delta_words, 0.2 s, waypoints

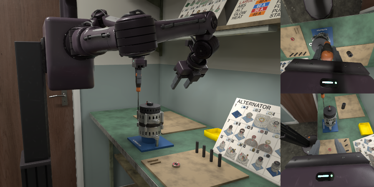R 158 128 927, -29 71 65, 91 0 41, 50. L -11 151 1270, 0 100 0, -21 0 98, 33. Base. Camera 494, 0 17 99, 100 0 0

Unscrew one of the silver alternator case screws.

R right 1 away 1 tipaway 0 L up 6 cw 5 close 10 B500500500
